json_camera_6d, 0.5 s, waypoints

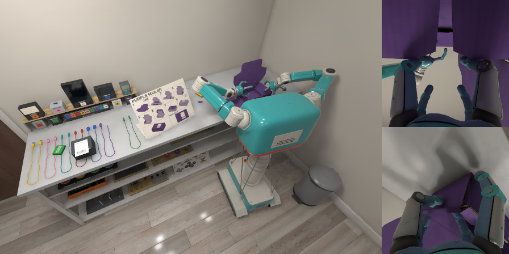R 661 -320 1551, -23 21 95, -91 31 -28, 24, tips 0 -13 117, 73 0 121, 0 25 122, -54 0 118. L 465 -318 1475, 88 -27 40, -39 8 92, 78, tips 0 45 124, 45 0 123, 0 -46 124, -46 0 123. Base. Camera 973, 0 -69 -73
{"right": {"position": [0.661, -0.320, 1.551], "rotation": [0.358, 0.926, -0.118, -0.906, 0.314, -0.284], "gripper": 0.024, "thumb": [0.000, -0.013, 0.117], "index": [0.073, 0.000, 0.121], "middle": [0.000, 0.025, 0.122], "ring": [-0.054, 0.000, 0.118]}, "left": {"position": [0.465, -0.318, 1.475], "rotation": [0.275, 0.961, 0.034, -0.391, 0.080, 0.917], "gripper": 0.078, "thumb": [0.000, 0.045, 0.124], "index": [0.045, 0.000, 0.123], "middle": [0.000, -0.046, 0.124], "ring": [-0.046, 0.000, 0.123]}, "base": [0.000, 0.000, 0.000]}

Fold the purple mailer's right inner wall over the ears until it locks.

{"right": {"position": [0.660, -0.320, 1.552], "rotation": [0.359, 0.926, -0.118, -0.906, 0.315, -0.283], "gripper": 0.022, "thumb": [0.000, -0.012, 0.117], "index": [0.073, 0.000, 0.121], "middle": [0.000, 0.024, 0.122], "ring": [-0.054, 0.000, 0.118]}, "left": {"position": [0.465, -0.313, 1.479], "rotation": [0.276, 0.961, 0.033, -0.389, 0.080, 0.918], "gripper": 0.031, "thumb": [0.000, 0.041, 0.123], "index": [0.041, 0.000, 0.124], "middle": [0.000, -0.042, 0.124], "ring": [-0.041, 0.000, 0.124]}, "base": [0.000, 0.000, 0.000]}
